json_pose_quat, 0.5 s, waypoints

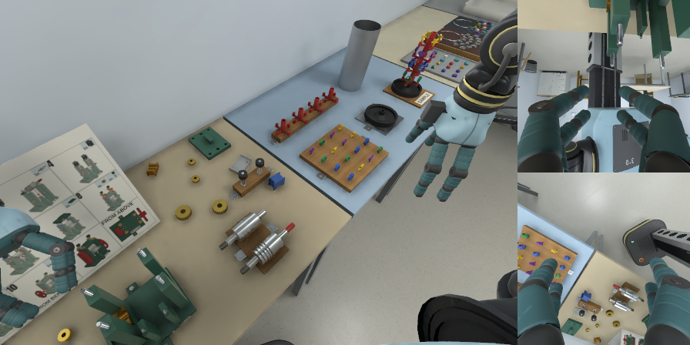R 329 -403 1131, 0 1 -100, -87 50 0, 112, tips 19 -66 131, 19 66 131, -19 66 131, -19 -66 131. L 281 230 1114, -73 -41 -55, 50 -87 -1, 36, tips 18 26 131, 19 -26 131, -19 -26 131, -19 26 131. Base. Camera 119 -25 1486, 60 -17 -78, -28 -96 0
{"right": {"position": [0.329, -0.403, 1.131], "rotation": [0.002, -0.500, 0.866, 0.002], "gripper": 0.112, "thumb": [0.019, -0.066, 0.131], "index": [0.019, 0.066, 0.131], "middle": [-0.019, 0.066, 0.131], "ring": [-0.019, -0.066, 0.131]}, "left": {"position": [0.281, 0.230, 1.114], "rotation": [0.120, 0.849, 0.228, -0.461], "gripper": 0.036, "thumb": [0.018, 0.026, 0.131], "index": [0.019, -0.026, 0.131], "middle": [-0.019, -0.026, 0.131], "ring": [-0.019, 0.026, 0.131]}, "base": [0.000, 0.000, 0.000]}

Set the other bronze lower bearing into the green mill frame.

{"right": {"position": [0.333, -0.400, 1.131], "rotation": [0.000, -0.500, 0.866, 0.002]}, "left": {"position": [0.286, 0.233, 1.112], "rotation": [0.121, 0.848, 0.228, -0.463], "thumb": [0.019, 0.026, 0.131]}, "base": [0.067, 0.032, 0.249]}
